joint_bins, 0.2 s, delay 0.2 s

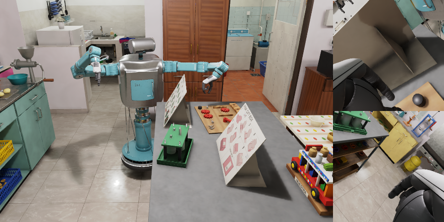R joints 108 64 -54 110 81 -102 41, 493 -330 283, 0 0 -100, 100 0 0, 55, tips 15 -1 125, 15 94 125, 6 44 74. L joints 106 66 -78 59 122 -105 -86, 490 466 152, 0 0 -100, -3 100 0, 7, tips 15 -31 125, 15 -62 125, 6 -44 74. Torso joints 225. Base. Camera 2330 -178 854, -90 16 -41, 18 98 -1

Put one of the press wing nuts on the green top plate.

128 128 128 128 128 128 128 146 128 128 128 128 128 128 128 128 128 116 124 128 119 126 129 108 17 128 128 128 128 128 128 128 128 128 128 128 128 128
